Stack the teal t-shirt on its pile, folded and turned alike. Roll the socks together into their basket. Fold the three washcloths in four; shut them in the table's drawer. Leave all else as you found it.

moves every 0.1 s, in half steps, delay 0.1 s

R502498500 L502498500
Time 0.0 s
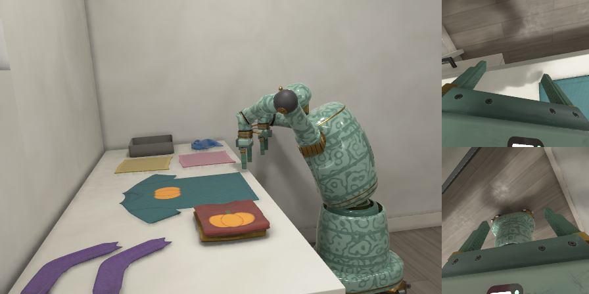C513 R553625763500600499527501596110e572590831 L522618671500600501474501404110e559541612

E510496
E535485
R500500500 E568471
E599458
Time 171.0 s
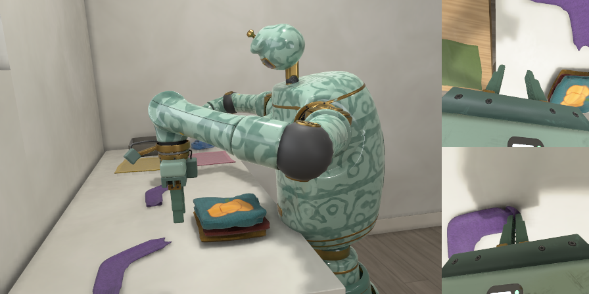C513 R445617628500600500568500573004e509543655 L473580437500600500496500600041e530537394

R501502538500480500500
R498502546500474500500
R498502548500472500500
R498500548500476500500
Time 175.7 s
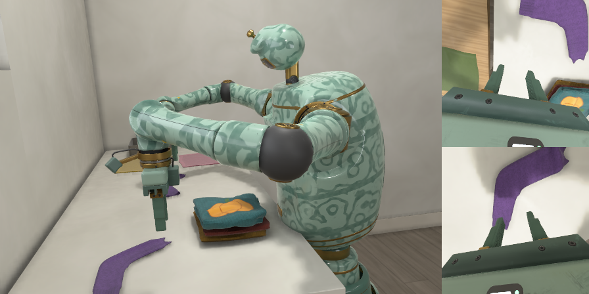C513 R443594615500600500562500579045e504531651 L463584437500600500492500600044e523538398

R498484405e461480462 L476510498500498500500
R500488406498504502500 L476510500500496500500
R502492406498506500500 L476510500500496502500
R503496404500506500500 L476510500
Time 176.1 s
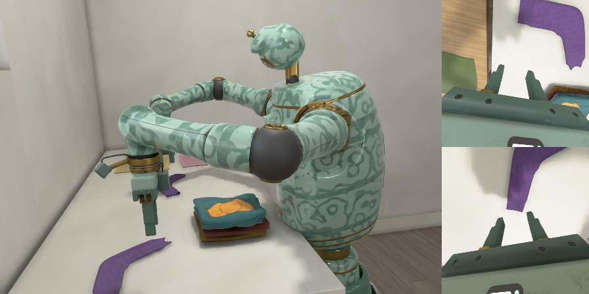C513 R442591594500600501565499576045e495527642 L457586437501600500490500600044e519539400

R503496402 L476510500500498502500
R503498402498504502500 L476510500500498500500
R503500402 L476510500
R503502402498504500500 L476510500500498500500
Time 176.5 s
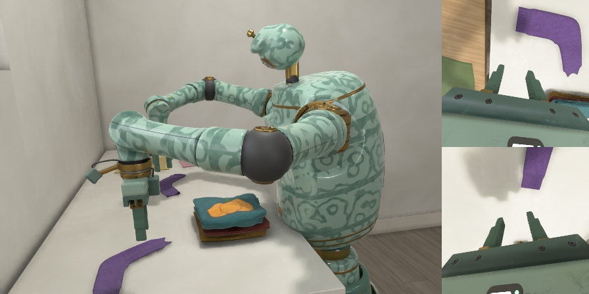C513 R443590573500600501567499574045e486526630 L452589437500600500488500599044e515540402

R505502402500504500500 L478510500
R505502400 L478510498
R505502400500502502500 L476510500
R505502402498504502500 L476512500500498502500
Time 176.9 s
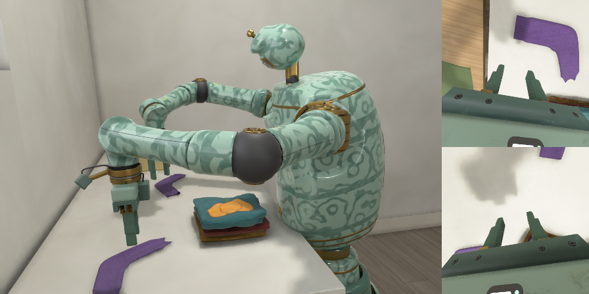C513 R443591552501600501569499572045e477526615 L447591437500600500488500599044e511541405

R507504402 L476514500
R509504404498504500500 L476514500500498500500
R508504406 L476514500500498500500
R510506411500504502500 L474516500
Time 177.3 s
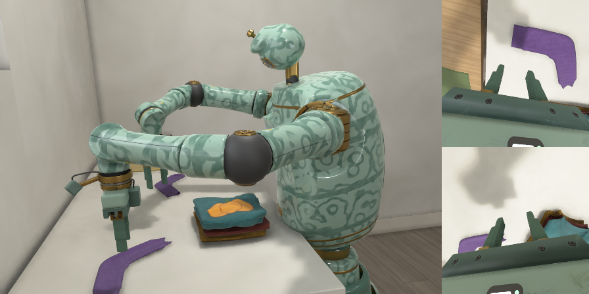C513 R445592531501600500571499570045e473528597 L441594437500600500486500599044e508542408

R512508413 L474520500
R512518415496502504500 L476526502
R513532417493500505500 L474534502
R515550421493500507500 L472542501
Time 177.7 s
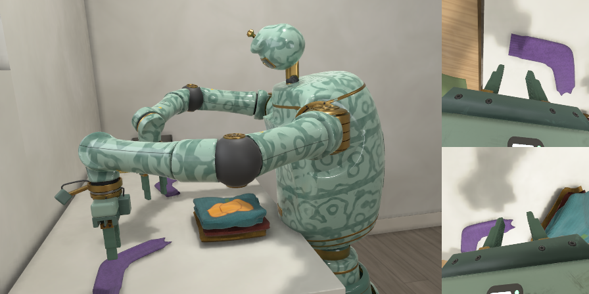C513 R447594512500600500573500569045e472530579 L436599437500600500486500599044e503544411

R515558425493498507500 L474546502
R511552441495498506500 L480538500
R508536461496500504500 L486526499
R504518482 L494514501
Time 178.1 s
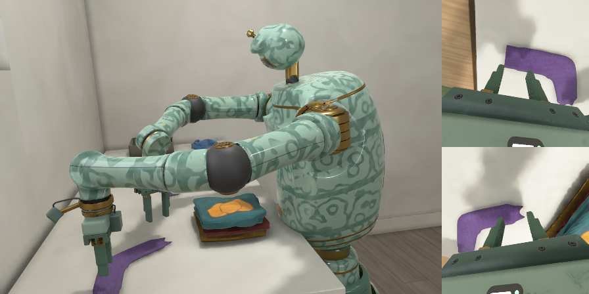C513 R449605497496600497572505569045e473538566 L430608437501600500486500599044e499549416

R502506496
hold
hold
hold
